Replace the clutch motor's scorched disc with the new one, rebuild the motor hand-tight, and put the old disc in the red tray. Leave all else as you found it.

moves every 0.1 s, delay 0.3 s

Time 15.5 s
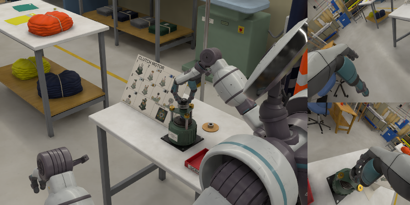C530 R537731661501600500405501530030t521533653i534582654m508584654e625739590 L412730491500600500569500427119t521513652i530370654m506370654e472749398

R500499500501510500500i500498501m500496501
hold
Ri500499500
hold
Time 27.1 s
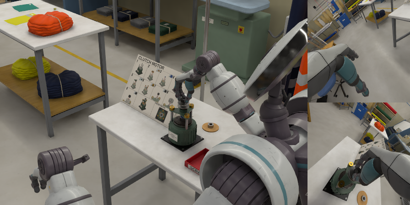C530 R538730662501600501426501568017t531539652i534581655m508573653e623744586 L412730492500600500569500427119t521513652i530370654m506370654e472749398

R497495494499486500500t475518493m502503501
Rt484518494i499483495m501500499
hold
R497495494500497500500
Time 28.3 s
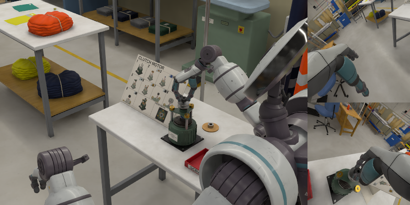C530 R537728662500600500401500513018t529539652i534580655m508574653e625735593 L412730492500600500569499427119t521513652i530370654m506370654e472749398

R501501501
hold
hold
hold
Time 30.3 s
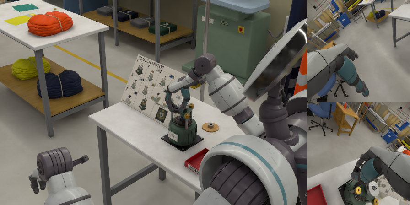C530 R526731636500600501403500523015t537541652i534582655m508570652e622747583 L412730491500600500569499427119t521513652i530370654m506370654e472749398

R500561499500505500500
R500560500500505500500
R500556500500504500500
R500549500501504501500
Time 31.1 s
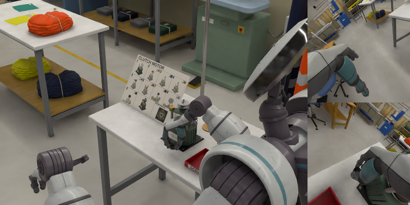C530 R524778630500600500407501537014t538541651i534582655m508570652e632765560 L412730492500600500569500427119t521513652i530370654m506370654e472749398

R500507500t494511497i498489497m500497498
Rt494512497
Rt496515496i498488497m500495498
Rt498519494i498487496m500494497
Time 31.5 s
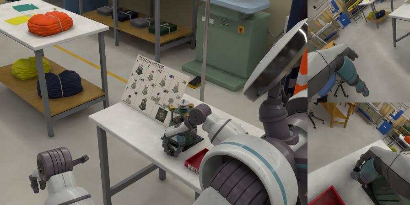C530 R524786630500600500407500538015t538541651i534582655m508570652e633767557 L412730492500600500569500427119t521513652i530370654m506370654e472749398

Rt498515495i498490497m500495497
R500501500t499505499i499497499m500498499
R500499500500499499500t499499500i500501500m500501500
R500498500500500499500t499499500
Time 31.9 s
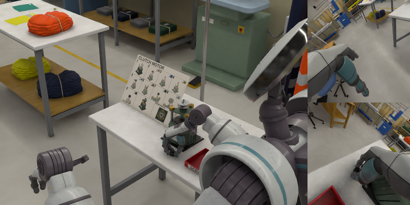C530 R524786630499600500407499538015t536540652i534582655m507571652e633767556 L412730491500600500569500427119t521513652i530370654m506370654e472749398

Rt499499500i500501500m500502500
R500499500t499499500m500502500
R500497500500499500500t500497500i500503500m500504500
R500488500t495492501i500506500m501511502
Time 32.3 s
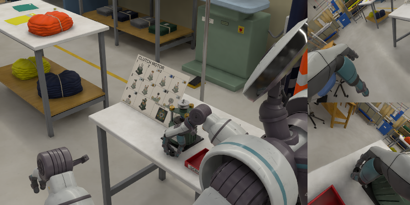C530 R524785630500600500407500538019t537538652i534583655m507572652e633767557 L412730492500600500569500427119t521513652i530370654m506370654e472749398

R500475500500501500500t490488501i500509500m501517502
R500460501500504500500t489487501i500510500m501517502
R500449501500507500500t491487500i500510500m501514501
R500441500500508500500t495488500i500510500m501512501e482490516
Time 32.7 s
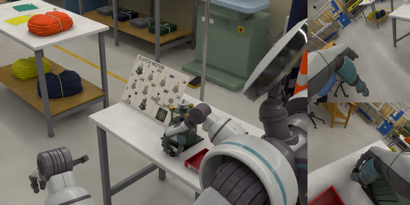C530 R524784630500600500407500537027t535535652i534587655m507577652e633767558 L412730492500600500569500427119t521513652i530370654m506370654e472749398

R501438500500509499500t497490500i500508500m500510501e479488518
R500436501500509499500t498494500i500504500m500506500
R501436503500509499500
R504439510499510500500
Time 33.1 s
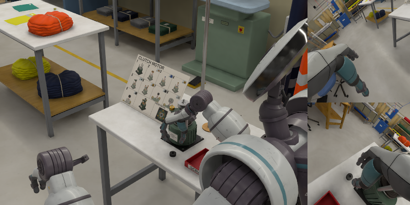C530 R524763630500600501411499545059t524519653i534600655m509597654e629764563 L412730492500600500569500427119t521513652i530370654m506370654e472749398

R507443519499511500500m500501500
R513455534500511500500
R518470547500511499500
R522487555500511499500
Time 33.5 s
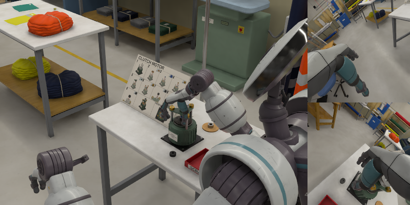C530 R525737632500600500418500557070t522513653i534604655m509603654e619756573 L412730491500600500569500427119t521513652i530370654m506370654e472749398

R522498555500509500500
R517516541501506500500e508498502
R509529524501504500500
R503533509
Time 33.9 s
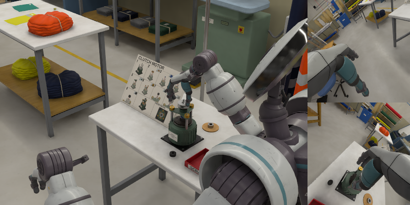C530 R532723649500600499428501569070t522513653i534604655m509603655e617746584 L412730491500600500569500427119t521513652i530370654m506370654e472749398

R501525502
R500514500
hold
hold
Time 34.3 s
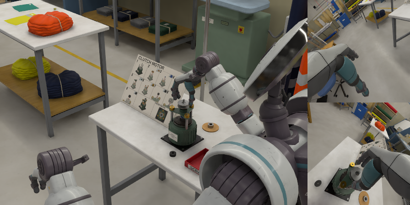C530 R537732661500600499433501574070t522513653i534604655m509603655e620747583 L412730492500600500569500427119t521513652i530370654m506370654e472749398

hold
Rt500504500i500497500m500496500
Rt500505500i500495500m500495500
Rt500505500m500495500
Rt500504500i500495500m500495500
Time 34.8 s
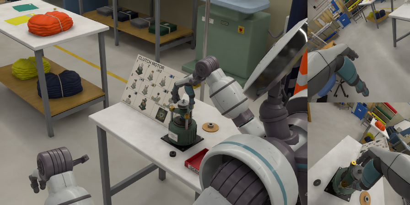C530 R537736661500600500433500574070t522513653i534604655m509603655e621748581 L412730492500600500569500427119t521513652i530370654m506370654e472749398

Rt500504500i500495500m500495500
Rt500504500i500494500m500495500
Rt500504500i500494500m500495500
Rt500504500i500494500m501500500
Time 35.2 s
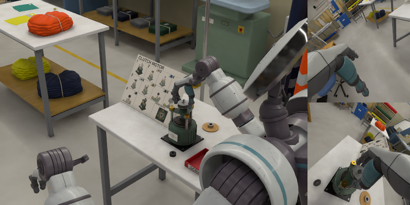C530 R537736661500600500433500574060t522518653i534598655m509598655e621748581 L412730492500600500569500427119t521513652i530370654m506370654e472749398

Rt500502499i499498499m500498499
Rt500509499i499496499m500495499
Rt501516498i499492499m499492498
Rt501517498i499491499m500491498
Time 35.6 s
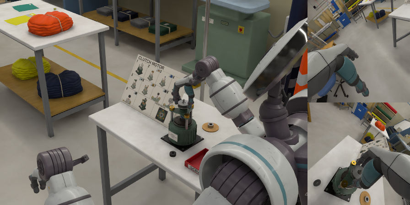C530 R537736661500600500433500574052t522521653i534593655m509594655e621748581 L412730492500600500569500427119t521513652i530370654m506370654e472749398

R500497500t501518497i499490498m500490498
R500494500i499489498
R500487500t502518497
R500481499
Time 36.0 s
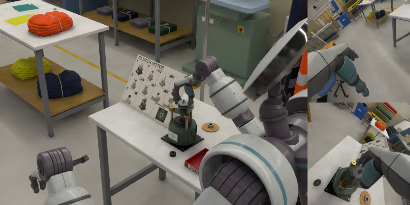C530 R537736661500600500433500574050t521522653i534592655m509593654e621748581 L412730492500600500569500427119t521513652i530370654m506370654e472749398

R500477499
R500477500
R501482501
R501491500
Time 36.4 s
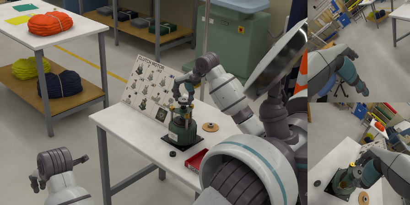C530 R537730661500600500433500574049t521522653i534591655m509592655e620746583 L412730492500600500569500427119t521513652i530370654m506370654e472749398

R500498500
hold
hold
hold
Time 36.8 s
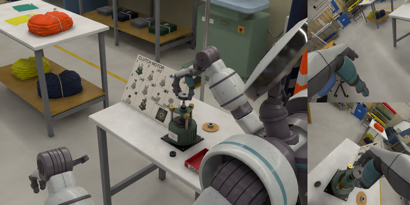C530 R537724661500600500433500574049t522522653i534591655m509592655e618743586 L412730492500600500569500427119t521513652i530370654m506370654e472749398

R514499493
R529499487
R545500480
R555502475
R559509473e544521477
R557518475e543523471
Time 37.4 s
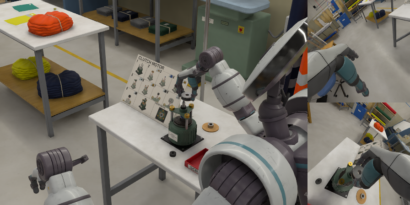C530 R542724659500600500433500574049t522522653i534591655m509592655e623745585 L411730492500600500569499427119t521513652i530370654m506370654e472749398

R549532478e542525464
R540544482e539525458
R527556487e531525455
R516562492e522523456
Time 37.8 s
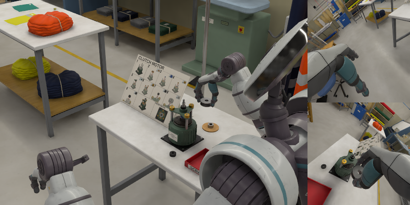C530 R565727648500600501433499574049t522522653i534591655m509592655e640754575 L412730491500600500569500427119t521513652i530370654m506370654e472749398

R506565496e515520459
R501566499e510517462
R500563500500500500500e507514467
R500558500e505512471
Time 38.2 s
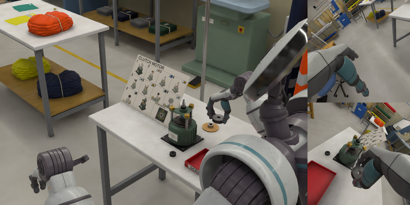C530 R578749642500600500433500574049t522522653i534591655m509592655e654764557 L412730491500600500569500427119t521513652i530370654m506370654e472749398

R499543500e503509479
R499529500e501505486
R500518500e500503491
R500513499
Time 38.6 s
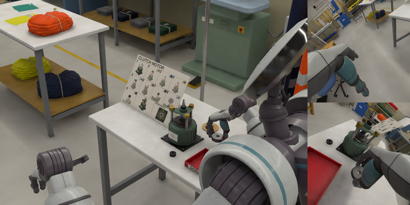C530 R578775642500600499433501574049t522522653i534591655m509592655e657770543 L412730492500600500569500427119t521513652i530370654m506370654e472749398

R500507499
hold
R500501500
hold
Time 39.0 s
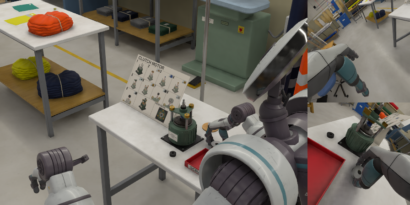C530 R578785642500600500433500574049t522522653i534591655m509592655e657772538 L412730492500600500569500427119t521513652i530370654m506370654e472749398

Rt502514498i499493499m499493498
R500500500500499500500t501505500i500498500m500497500
Rt500499500i500501500m500501500
hold
R500500500i500501500m500501500
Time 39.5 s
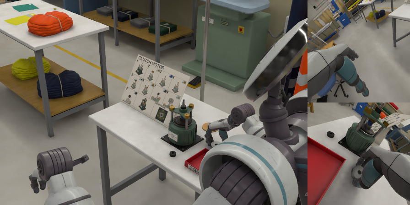C530 R578785642500600500433500574050t522522653i534592655m509592655e657772538 L412730491500600500569500427119t521513652i530370654m506370654e472749398

Rt500499500i500501500m500501500
R500497500t500497500i500503500m500503500
R500487500t500494500i500507500m500507500
R500473501t500492500i500509500m500509500
R500457501t500495500
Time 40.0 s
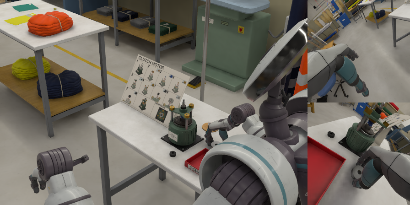C530 R578785642501600500432500573054t522520653i534593655m509594655e657772538 L412730492500600500569500427119t521513652i530370654m506370654e472749398

R500446500m500503500
R500439500e493487531
R500439500e490486533
R501447501i499500500
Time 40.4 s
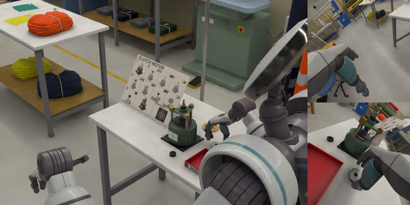C530 R578775642500600500432500573069t522513653i534602655m509603655e657770543 L412730492500600500569500427119t521513652i530370654m506370654e472749398

R500460500t500501500
R500478500
R500492500
hold
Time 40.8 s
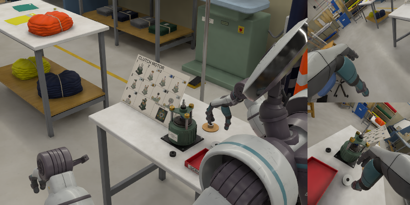C530 R578751642500600501432500573071t522512653i534603655m509603655e655764556 L412730491500600500569500427119t521513652i530370654m506370654e472749398

hold
R500500500500501500500
hold
Rt500499500i500502500m500499499
Rt500494501i498508501m499486495
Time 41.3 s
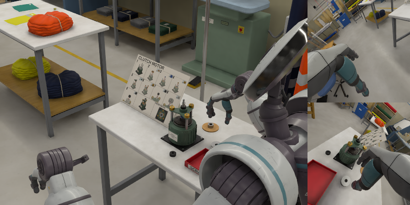C530 R578745642500600500432500573070t522513653i533603655m509603655e654762559 L412730492500600500569500427119t521513652i530370654m506370654e472749398

Rt499484501i493518501m498463476
Rt500478499i491521499m499456454
Rt500481497i492516496m501469451
Ri495508497
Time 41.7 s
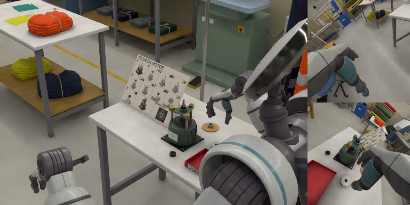C530 R578745642500600500433500574071t522511654i533606655m509599653e654762559 L412730492500600500569500427119t521513652i530370654m506370654e472749398

Rm501496488
Rm500499493
hold
Rm500501496
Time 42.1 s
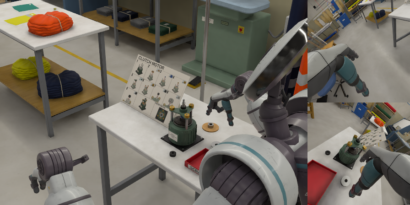C530 R578745642500600500433500574081t521488652i523625654m508555600e654762559 L412730492500600500569500427119t521513652i530370654m506370654e472749398

hold
hold
R500493500t500509502i499498501
R499485501t500512502i499494502
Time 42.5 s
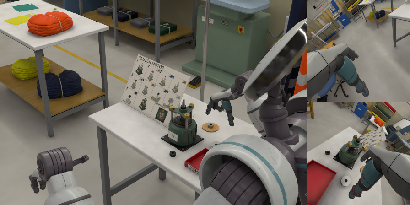C530 R578745642500600500433500574085t521487652i522629653m508554593e654762559 L412730492500600500569500427119t521513652i530370654m506370654e472749398

R497480502t500514501i499492501
R493479504t500512500i500490501
R488477506t500511500i500490500
R483476508t500510500i500490500
R476481511t500509496i500490500
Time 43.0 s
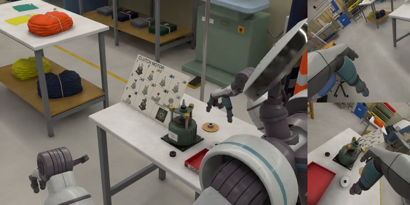C530 R578740642500600500433500574070t521498653i521623654m508555593e653761563 L412730492500600500569500427119t521513652i530370654m506370654e472749398

R470487514t501510489i500490498e473489520
R466491516t502510483i500490492
R465494517t502507487i502490487
R465497517t502505491i503491484
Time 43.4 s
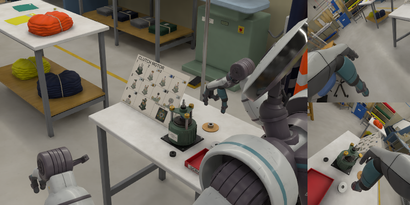C530 R571731646500600500433500574050t521512653i521610655m508555593e646755572 L412730492500600500569500427119t521513652i530370654m506370654e472749398

R465499517t501506495i503491488
R465501517t500506497i499500502
R466503517t500508498i499499505m500500497
R467507515t500499500i501498498m500499500
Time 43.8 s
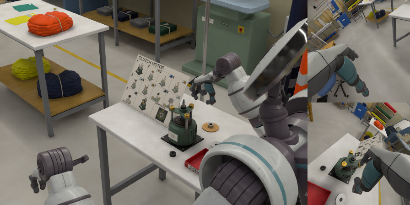C530 R556728653501600499433501574032t524523636i523595641m508555593e634751579 L412730492500600500569499427119t521513652i530370654m506370654e472749398

R471510513t500498500i501498493m500500501
R483518509i501500495
R494525503t500501500i500500499
R500526500t500500501i500498500
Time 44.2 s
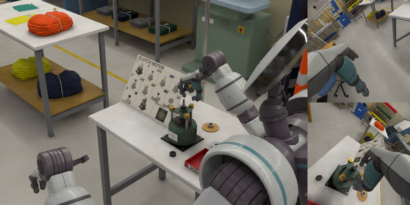C530 R542729660501600499433501574022t524530633i524591640m509554591e624746584 L412730492500600500569499427119t521513652i530370654m506370654e472749398

R501522500t500500501
R500517500t500499500
R500514500
R500508500
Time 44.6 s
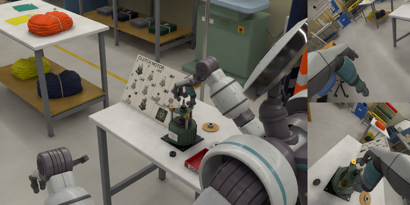C530 R537738662500600499433501574024t524528633i525590635m508555593e623749581 L412730492500600500569499427119t521513652i530370654m506370654e472749398

hold
hold
hold
R500500500500499500500t500504500i500497500
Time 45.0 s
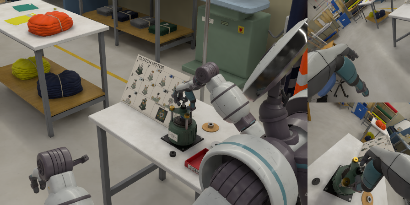C530 R538743662500600500433500574024t524527633i525589635m508555593e624751579 L412730492500600500569500427119t521513652i530370654m506370654e472749398

Rt500505500i501495500
Ri501495500
Rt500503500i501495500
R499501500500501500500i500495500
Rt500502500i500495500
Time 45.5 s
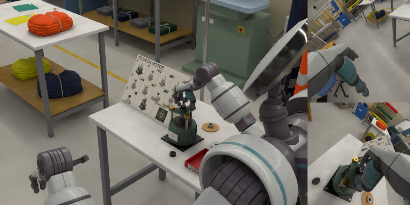C530 R538744662500600500432500573020t524530633i525586635m508555593e624751579 L412730492500600500569500427119t521513652i530370654m506370654e472749398

Rt500502500i500495500
Rt500503500i500498500
R500500499t500504500i500501500
Rt500500499i500498499
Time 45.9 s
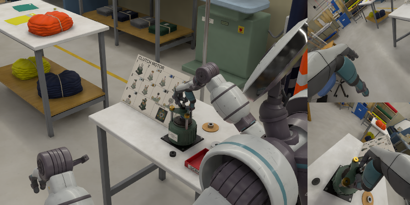C530 R537744662500600500433500574014t524533633i526580635m509555593e624751579 L412730492500600500569500427119t521513652i530370654m506370654e472749398

Rt500503498i501494498m500500497
Rt501506497i502490496m500499496
Rt501508497i502490496
R500499499t501509497i502490496m500500496
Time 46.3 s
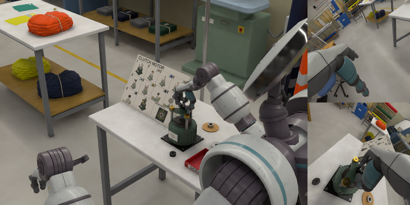C530 R538744662500600500433500574012t524535633i526580635m508555593e624751579 L412730492500600500569500427119t521513652i530370654m506370654e472749398

R500496499m500500496
R500492499m500500496e496499501
R500486500m500500496
R500481500m500500496
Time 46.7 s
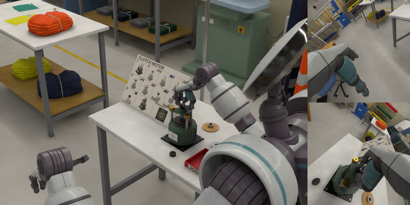C530 R537744662500600499433500574009t524536633i527578635m509554588e624751579 L412730492500600500569500427119t521513652i530370654m506370654e472749398

R500478500
R501481499t501505499i501492497m500500496
R501488500t500502499i500495498
Rm500501497
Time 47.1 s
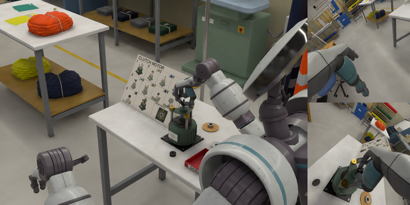C530 R537738662500600500433500574009t524537633i527578635m509554583e622749581 L412730492500600500569500427119t521513652i530370654m506370654e472749398

R500500500
Rm500501499
hold
hold
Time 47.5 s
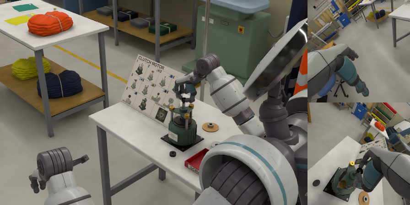C530 R538733662500600500433500574010t524536633i526578636m509555579e621747583 L412730491500600500569500427119t521513652i530370654m506370654e472749398

R500491500
R502482501
R515480502t500504499i501494498
R531486504t500503499i501495498
R548495506t500504499
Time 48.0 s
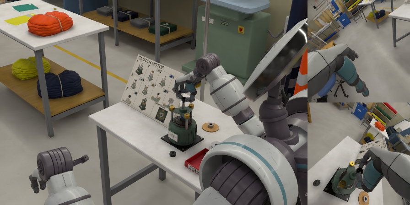C530 R538731662500600500433500574011t524536633i526578636m509556578e621747583 L412730492500600500569500427119t521513652i530370654m506370654e472749398

R558503508
R558517508e540511487
R552528507t501504499e537515481
R538543505t501505498i501494497e531519475
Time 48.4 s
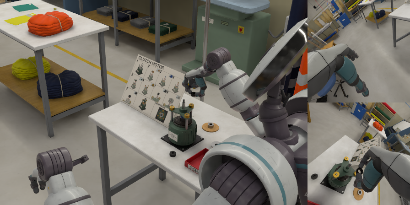C530 R552727664500600500433500574011t524535633i526578636m509556578e628745585 L411730492500600500569500427119t521513652i530370654m506370654e472749398

R526554503t501506498i501493497e524520472
R513561501t501505498i501494497e516521471
R505563501t500504498i501495498e511520472
R501563500e506519473
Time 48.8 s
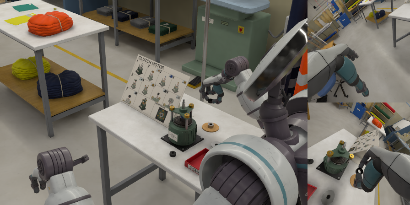C530 R572740666500600500433500574011t525535633i526577635m509556578e644751577 L412730491500600500569500427119t521513652i530370654m506370654e472749398

R500563500t500505498i501494497e504517474
R500559500t500506498i501493497e502515476
R500553500t500507497i501492496
R499540499t501508497i502491496
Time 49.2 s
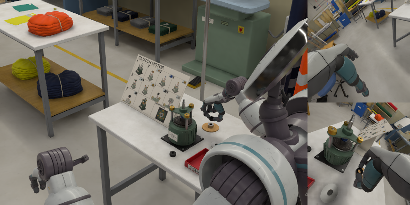C530 R574767667500600499433501574011t525535633i526577635m509556578e649760566 L412730492500600500569500427119t521513652i530370654m506370654e472749398

R499526499t501509497i502490496
R499516500
R500512500t501506498i501493497
R500507500t500503499i500496498
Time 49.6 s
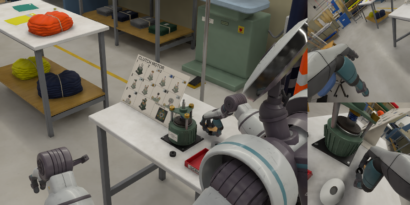C530 R575787667500600499433501574010t525536633i526577635m509556578e649765558 L412730492500600500569500427119t521513652i530370654m506370654e472749398

hold
Rt500504498i501494497
Rt500505498i501493497
Rt500504499i501494498
